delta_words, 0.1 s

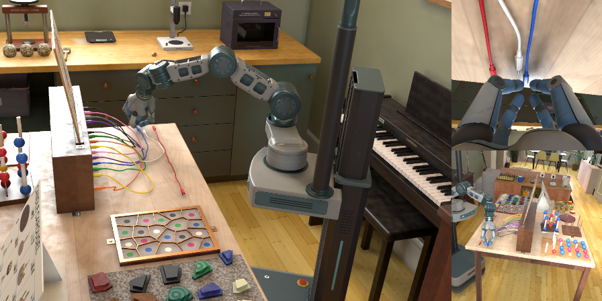R -293 890 1955, -23 87 43, -92 -34 21, 23, tips 0 -21 157, 21 0 158, 0 21 158, -21 0 158. Base. Camera 925, 3 45 89, 100 -7 0

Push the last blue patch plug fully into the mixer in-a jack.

R down 6 tipaway 0 open 1t500500500i500500500m500500500r500500500 B500500500
